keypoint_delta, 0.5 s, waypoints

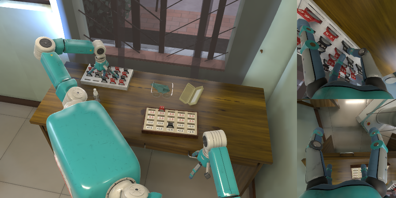R 239 1016 519, 0 100 0, -53 0 85, 126, tips 0 -73 123, 72 0 123, 0 72 123, -72 0 123. L -275 1119 1187, 0 100 -1, -19 -1 -98, 10, tips 0 12 123, 94 0 110, 0 -12 124, -92 0 112. Base. Camera 1197, 0 75 67, 100 0 0

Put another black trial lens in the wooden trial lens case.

R500500500500500500500500500i500500500 L500513500502501510499500491t500494499i503500498m500508498r497500497 B500500500
